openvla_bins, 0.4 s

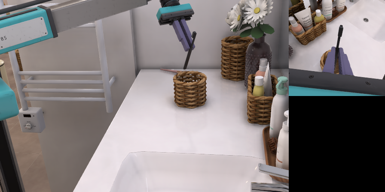R 161 -179 1299, 33 90 -29, -91 23 -34, 11. Camera 613, -8 -91 -42

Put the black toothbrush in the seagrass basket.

129 144 135 128 128 128 0
